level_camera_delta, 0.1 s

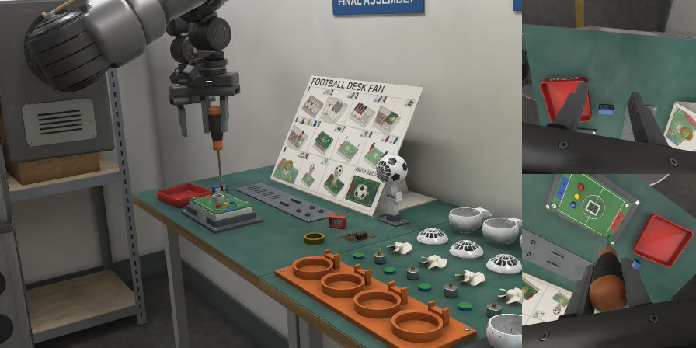R -119 272 1488, -1 100 0, -96 -1 29, 29. L -192 316 1697, 0 100 0, 93 0 37, 48. Base. Camera 469, -2 25 97, 100 6 0

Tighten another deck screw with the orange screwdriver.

R500494500500494500492 L500500500500500500500 B500500500
